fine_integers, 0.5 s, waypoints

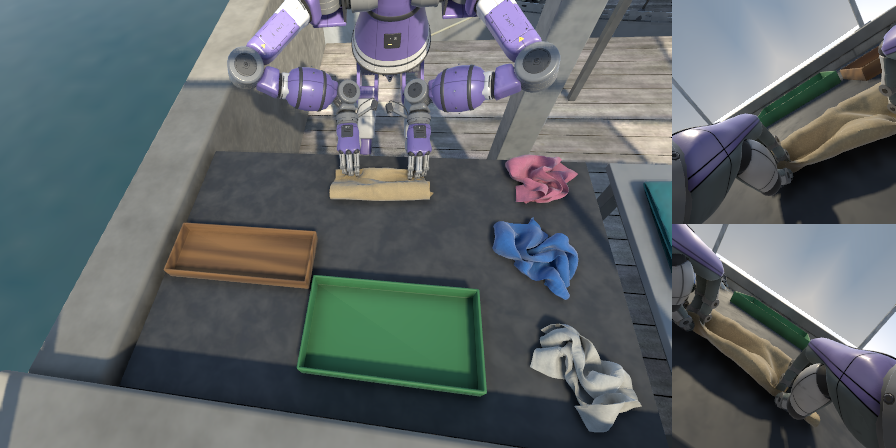R 437 -112 822, 38 5 -92, 93 0 38, 0, tips 15 43 122, 20 57 125, 4 54 124, -12 51 121. L 457 54 830, 38 -3 -92, -92 -5 -38, 0, tips 15 -44 122, 21 -56 125, 4 -53 123, -13 -50 122. Base. Camera 1129 -38 1647, -52 -12 -85, -7 99 -11
43694,-11193,82236,20176,20395,4497,0,1506,4341,12237,2032,5669,12514,449,5413,12381,-1247,5120,12112,45714,5369,82964,-20693,19787,-4406,0,1516,-4372,12207,2110,-5627,12549,385,-5346,12348,-1268,-5048,12163,0,0,0

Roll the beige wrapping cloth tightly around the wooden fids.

43397,-11277,82225,20177,20390,4493,0,1612,5036,12042,2050,4868,12316,447,5311,12385,-1247,5320,12212,45516,5316,83003,-20678,19796,-4408,0,1613,-4960,12021,2010,-4823,12259,480,-5351,12362,-1268,-5249,12163,-5,0,0
